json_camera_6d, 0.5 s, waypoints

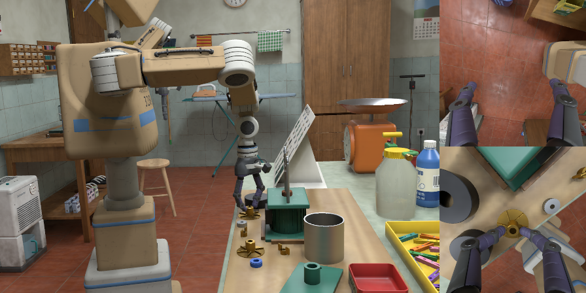R 88 172 1303, 5 98 19, -77 16 -61, 24, tips 0 -21 146, 0 20 147. L -258 -147 2072, 5 98 19, 15 18 -97, 126, tips 0 75 146, 0 -74 147. Base. Camera 470, -5 -98 -19
{"right": {"position": [0.088, 0.172, 1.303], "rotation": [0.630, 0.116, -0.768, -0.775, 0.157, -0.613], "gripper": 0.024, "thumb": [0.000, -0.021, 0.146], "index": [0.000, 0.020, 0.147]}, "left": {"position": [-0.258, -0.147, 2.072], "rotation": [0.987, -0.075, 0.142, 0.154, 0.180, -0.972], "gripper": 0.126, "thumb": [0.000, 0.075, 0.146], "index": [0.000, -0.074, 0.147]}, "base": [0.000, 0.000, 0.000]}

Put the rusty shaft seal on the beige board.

{"right": {"position": [0.124, 0.006, 1.206], "rotation": [0.631, 0.116, -0.767, -0.775, 0.156, -0.613], "gripper": 0.038, "thumb": [0.000, -0.028, 0.146], "index": [0.000, 0.027, 0.147]}, "left": {"position": [-0.258, -0.147, 2.072], "rotation": [0.987, -0.075, 0.142, 0.154, 0.180, -0.972], "gripper": 0.126, "thumb": [0.000, 0.075, 0.146], "index": [0.000, -0.074, 0.147]}, "base": [0.000, 0.000, 0.000]}
